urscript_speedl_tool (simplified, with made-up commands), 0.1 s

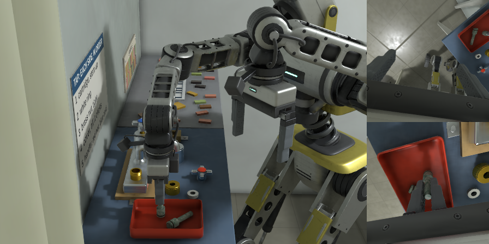R -54 663 961, 0 100 0, 2 0 100, 11. L 139 411 773, 0 100 0, -56 0 83, 110. Base. Camera 728, 0 43 90, 100 0 0

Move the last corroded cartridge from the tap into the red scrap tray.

right: speedl(in_tool([-0.001, 0.007, 0.008, 0.00, 0.00, 0.00]), a=5)
right: rq_move(254)
left: speedl(in_tool([0.000, 0.000, 0.000, 0.00, 0.00, 0.00]), a=5)
left: rq_move(0)
set_base([0.000, 0.000, 0.00])
